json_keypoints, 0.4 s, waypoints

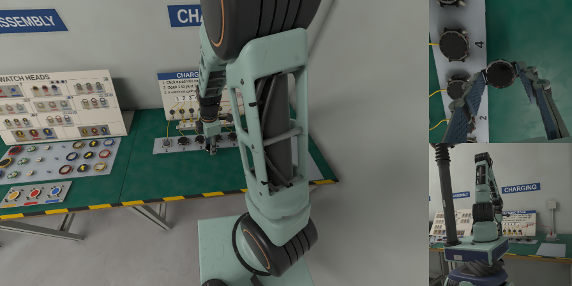R 423 99 68, 1 0 -100, -96 -28 -1, 56. Base. Camera -6 127 651, 60 -7 -79, -11 -99 0
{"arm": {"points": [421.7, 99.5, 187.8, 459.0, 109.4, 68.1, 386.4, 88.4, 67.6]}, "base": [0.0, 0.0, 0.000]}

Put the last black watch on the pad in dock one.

{"arm": {"points": [418.5, 199.8, 187.1, 443.5, 222.6, 67.2, 394.3, 177.8, 66.9]}, "base": [-0.5, 0.5, -0.001]}
